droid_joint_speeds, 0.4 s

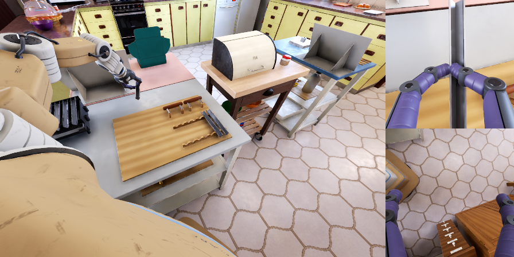R joints 37 127 15 138 -69 47 -162, 247 -375 434, 42 11 -90, 64 -74 21, 126, tips 0 -74 146, 0 74 147. L joints 97 69 -115 57 -44 1 -135, 482 694 159, 48 25 -84, 73 -65 22, 0, tips 0 7 144, 0 -5 145. Torso joints 545. Base. Head 34 49. Camera 81 46 612, 54 37 -75, 56 -83 0

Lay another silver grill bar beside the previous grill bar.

[0.00, 0.00, 0.00, 0.00, 0.00, 0.00, 0.00, 0.00, 0.000, 0.000, 0.000, 0.000, 0.000, 0.000, 0.00, 0.01, 0.00, -0.04, 0.02, 0.04, -0.04, 1.00, 0.000, 0.000, 0.000, 0.000, 0.000, 0.000, 0.000, 0.000, 0.000, 0.000, 0.00, 0.00]
